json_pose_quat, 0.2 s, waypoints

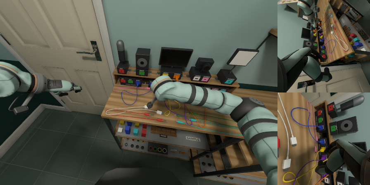R 499 -115 945, 14 -42 -90, 94 33 -1, 17, tips 14 19 91, 14 60 91, 6 36 62. L 437 292 1027, 40 17 -90, -37 93 0, 15, tips 14 -20 90, 14 -59 92, 5 -37 62. Base. Head 0 41. Camera 142 1 1366, 66 0 -75, 0 -100 0
{"right": {"position": [0.499, -0.115, 0.945], "rotation": [0.182, 0.562, 0.796, -0.133], "gripper": 0.017, "thumb": [0.014, 0.019, 0.091], "index": [0.014, 0.060, 0.091], "middle": [0.006, 0.036, 0.062]}, "left": {"position": [0.437, 0.292, 1.027], "rotation": [0.220, -0.185, 0.957, 0.044], "gripper": 0.015, "thumb": [0.014, -0.020, 0.090], "index": [0.014, -0.059, 0.092], "middle": [0.005, -0.037, 0.062]}, "base": [0.000, 0.000, 0.000], "head": [0.000, 0.721]}

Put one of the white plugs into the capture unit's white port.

{"right": {"position": [0.499, -0.084, 0.926], "rotation": [0.169, 0.644, 0.731, -0.151]}, "left": {"position": [0.438, 0.292, 1.027], "rotation": [0.215, -0.185, 0.958, 0.041]}}
